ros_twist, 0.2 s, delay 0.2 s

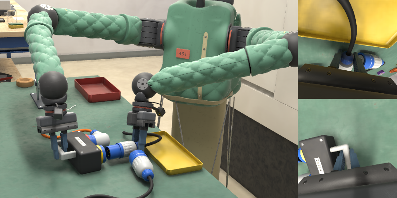R 981 -220 51, 18 19 -97, 74 -68 0, 16. L 813 -31 29, 40 5 -92, 64 70 32, 32. Camera 2065 370 651, -91 -27 -32, -30 95 4

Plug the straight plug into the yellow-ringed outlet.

right_twist: {linear: {x: 0.000, y: 0.000, z: 0.000}, angular: {x: 0.00, y: 0.00, z: 0.00}}
right_gripper: {position: 0.000}
left_twist: {linear: {x: 0.029, y: -0.025, z: -0.001}, angular: {x: -0.03, y: 0.01, z: 0.00}}
left_gripper: {position: 0.022}
